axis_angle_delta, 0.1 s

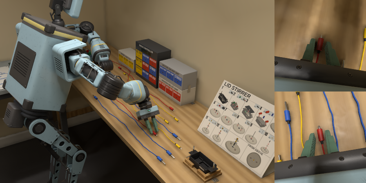R 275 -624 19, -9 -61 -79, -99 16 -1, 24. L 378 44 19, 9 61 -79, 99 -14 0, 25. Base. Camera -667 -1618 970, 57 68 -47, 77 -64 0

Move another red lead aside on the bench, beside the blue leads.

right position: 0.0 0.0 -0.3; rotation: 0.73 -0.65 -0.19 0.1
left position: 0.0 0.0 -0.4; rotation: -0.93 -0.21 -0.31 0.2
base: 0.0 0.0 0.0
